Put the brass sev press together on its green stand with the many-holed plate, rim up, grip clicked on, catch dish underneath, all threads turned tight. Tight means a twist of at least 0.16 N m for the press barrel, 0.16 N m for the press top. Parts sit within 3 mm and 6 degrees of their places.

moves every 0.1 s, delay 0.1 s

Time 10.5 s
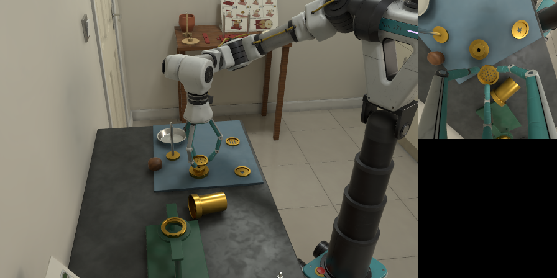C532 R496678503501600501559500419048t500472699i527516699m472516699e529622587

R486487429
R487487429m519490495
R487487430
R488488430
R488488430
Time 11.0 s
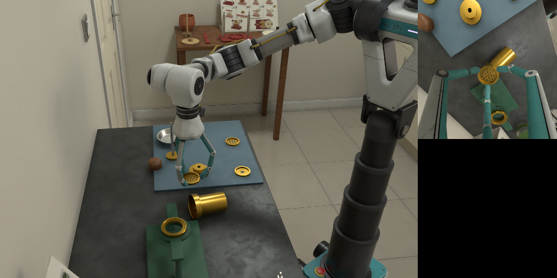C532 R490673475501600501559500419048t500472699i527516699m473516699e521619559

R487489429
R487489429
R488491430
R488493433
R490496443
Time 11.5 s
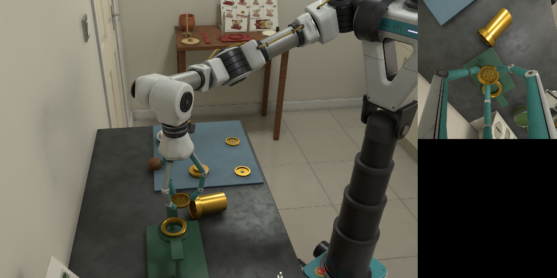C532 R484670447501600501559500419048t500472699i527516699m473516699e522611530

R493499456
R497501473
R499500487
hold
hold
